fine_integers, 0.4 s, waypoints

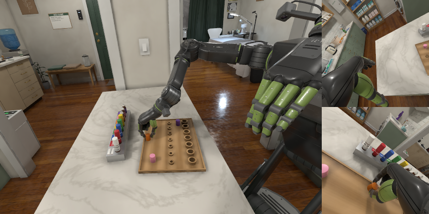R 577 -307 37, 4 -2 -100, 90 -44 4, 9, tips 15 30 125, 16 64 125, 6 43 74, -10 41 65, -21 39 59. L 448 129 335, 0 0 -100, -100 0 0, 96, tips 15 12 123, 21 -106 124, 4 -106 125, -13 -107 122, -28 -104 102. Base. Camera 746 290 511, -33 -81 -48, -91 41 -6
57676,-30654,3660,26347,16456,387,856,1517,3000,12461,1550,6376,12536,639,4335,7415,-963,4065,6545,-2102,3941,5938,44813,12888,33522,22205,-22195,-43,9600,1504,1198,12309,2110,-10564,12424,399,-10618,12530,-1254,-10691,12154,-2814,-10436,10223,0,0,0

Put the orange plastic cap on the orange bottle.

57715,-31012,4432,26376,16482,392,0,1606,4005,12107,1729,5025,12153,639,4335,7114,-963,4065,6245,-2102,3941,5638,44803,12884,33523,22206,-22197,-42,9600,1504,1198,12309,2109,-10564,12424,399,-10618,12530,-1254,-10690,12154,-2814,-10436,10223,-7,-7,-1
